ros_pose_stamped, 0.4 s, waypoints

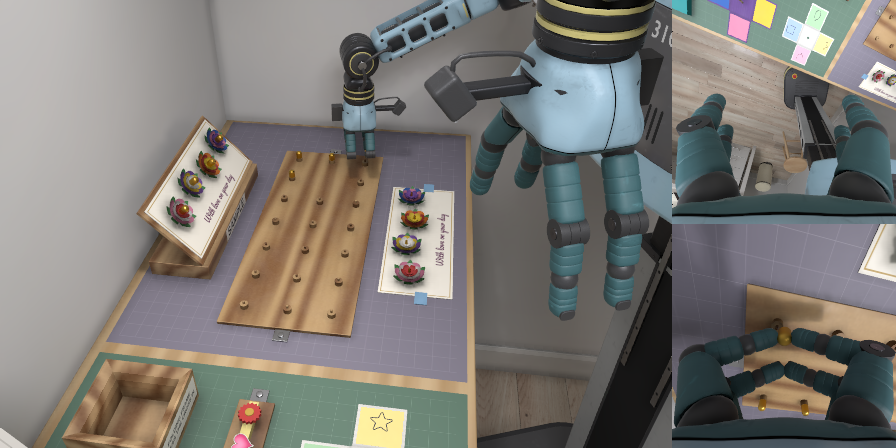R 280 -540 22, 0 0 -100, 15 99 0, 9, tips 19 -12 109, 19 13 109, -19 7 108, -19 -7 108. L 330 219 441, 0 0 -100, 0 -100 0, 112, tips 19 66 131, 19 -66 131, -19 -66 131, -19 66 131. Base. Camera 534 523 715, -15 -77 -62, -98 20 -2
right_pose: {position: {x: 0.2800, y: -0.5398, z: 0.0224}, orientation: {x: -0.077, y: -0.997, z: 0.001, w: 0.000}}
right_gripper: {position: 0.0086}
right_thumb: {thumb_x: 0.0186, thumb_y: -0.0118, thumb_z: 0.1090}
right_index: {index_x: 0.0186, index_y: 0.0130, index_z: 0.1089}
right_middle: {middle_x: -0.0186, middle_y: 0.0070, middle_z: 0.1082}
right_ring: {ring_x: -0.0186, ring_y: -0.0071, ring_z: 0.1082}
left_pose: {position: {x: 0.3298, y: 0.2189, z: 0.4405}, orientation: {x: -1.000, y: 0.000, z: 0.001, w: 0.001}}
left_gripper: {position: 0.1117}
left_thumb: {thumb_x: 0.0186, thumb_y: 0.0661, thumb_z: 0.1310}
left_index: {index_x: 0.0186, index_y: -0.0661, index_z: 0.1310}
left_middle: {middle_x: -0.0186, middle_y: -0.0661, middle_z: 0.1310}
left_ring: {ring_x: -0.0186, ring_y: 0.0661, ring_z: 0.1310}
base: {forward: 0.0000, left: 0.0000, turn_left: 0.000}

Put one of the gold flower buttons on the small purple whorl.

right_pose: {position: {x: 0.2468, y: -0.4616, z: 0.0276}, orientation: {x: -0.077, y: -0.997, z: 0.000, w: 0.000}}
right_gripper: {position: 0.0000}
right_thumb: {thumb_x: 0.0186, thumb_y: -0.0090, thumb_z: 0.1072}
right_index: {index_x: 0.0186, index_y: 0.0085, index_z: 0.1063}
right_middle: {middle_x: -0.0186, middle_y: 0.0040, middle_z: 0.1063}
right_ring: {ring_x: -0.0186, ring_y: -0.0041, ring_z: 0.1062}
left_pose: {position: {x: 0.3297, y: 0.2192, z: 0.4405}, orientation: {x: -1.000, y: 0.000, z: 0.000, w: 0.001}}
base: {forward: -0.0002, left: 0.0001, turn_left: 0.000}
